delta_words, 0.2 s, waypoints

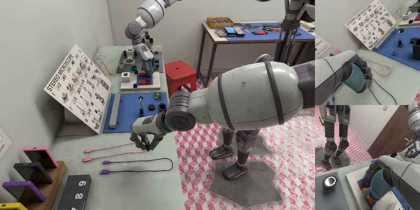R -65 619 1056, -1 100 -1, 60 0 -80, 31, tips 21 32 153, 33 83 154, 9 84 154. L -39 565 434, 0 100 0, 94 0 -34, 5, tips 22 -44 152, 34 -67 154, 9 -71 153. Base. Camera 1478, 0 65 76, 100 1 0

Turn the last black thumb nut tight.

R right 0 tipaway 1 ccw 27 close 1t500500500i500501500m500500500 L right 0 close 5t504476491i496514494m498513494 B500500500
